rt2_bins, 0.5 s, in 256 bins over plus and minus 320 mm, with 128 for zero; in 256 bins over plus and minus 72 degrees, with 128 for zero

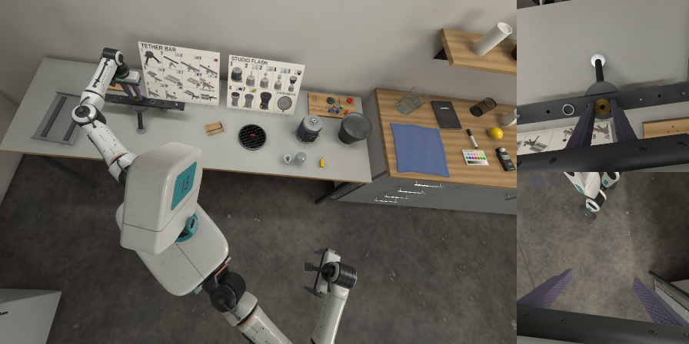R 328 -429 254, 0 0 -100, 90 43 0, 128. L 271 758 157, 0 0 -100, -70 71 0, 32. Base. Camera 111 -167 1218, 32 18 -93, 73 -67 12

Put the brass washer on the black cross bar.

0 128 128 128 128 128 128 0 128 128 126 128 128 128 203 128 128 128
